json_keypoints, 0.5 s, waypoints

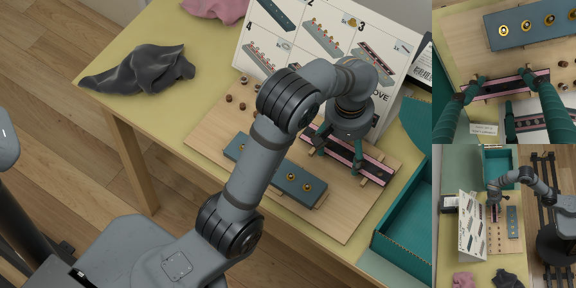R 564 -91 901, 0 0 -100, -51 86 0, 88. Camera -179 -441 2362, 35 36 -86, 60 -79 -8
{"arm": {"points": [563.3, -90.9, 1021.0, 590.9, -138.2, 901.3, 536.2, -44.8, 900.8]}}

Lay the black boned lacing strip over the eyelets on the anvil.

{"arm": {"points": [563.1, -91.5, 1009.3, 590.4, -136.5, 889.5, 537.1, -46.9, 889.1]}}
